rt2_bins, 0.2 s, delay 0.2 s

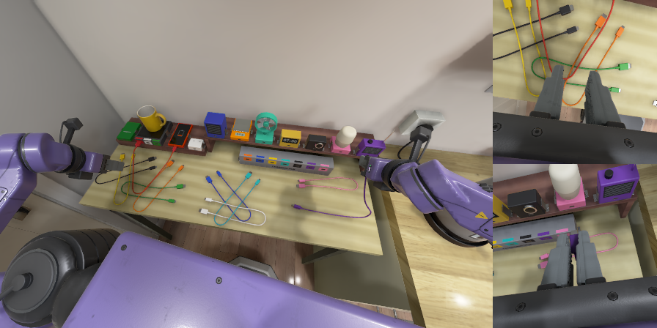R 486 -227 245, 71 9 -70, 12 -99 0, 11. L 297 495 197, 44 5 -90, 12 -99 0, 28. Base. Head 16 57. Camera 117 19 679, 52 15 -84, 28 -96 0

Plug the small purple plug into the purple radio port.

0 142 108 102 128 128 128 254 128 128 128 128 128 128 178 128 128 128 128 128
